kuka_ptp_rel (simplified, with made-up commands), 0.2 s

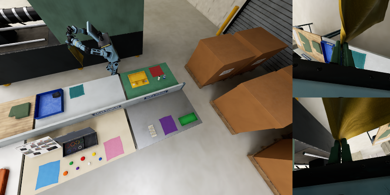R joints 121 23 -70 66 -110 94 -131, 632 -185 570, 62 0 -79, 14 98 11, 4. L joints 127 8 -80 56 -104 90 -58, 630 64 568, 61 -1 -79, -76 26 -59, 5. Torso joints 502. Base. Camera -48 2021 1829, -20 -40 -90, -93 36 6

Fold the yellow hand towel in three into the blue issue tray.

R: PTP_REL {A1 -0.05, A2 0.13, A3 0.03, A4 0.03, A5 0.02, A6 -0.04, A7 -0.07}
R: GRIP(6.1)
L: PTP_REL {A1 0.02, A2 -0.21, A3 -0.03, A4 -0.23, A5 -0.02, A6 -0.01, A7 -0.04}
L: GRIP(6.2)
SET_base({forward 50.7, left -0.5, turn_left -0.06})
